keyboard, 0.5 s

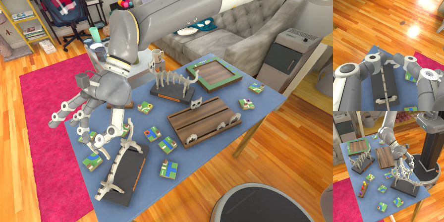R -200 349 202, -38 64 -67, -88 -3 47, 11, tips 0 -15 176, 30 106 170, 0 19 178, -30 107 170. Camera 638, -3 77 63, 100 4 0

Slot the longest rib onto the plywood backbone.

> d3 f96 s23 q9 x10 thumb 0 2 -1 index 0 -10 6 middle 0 -5 -1 ring 0 -7 4
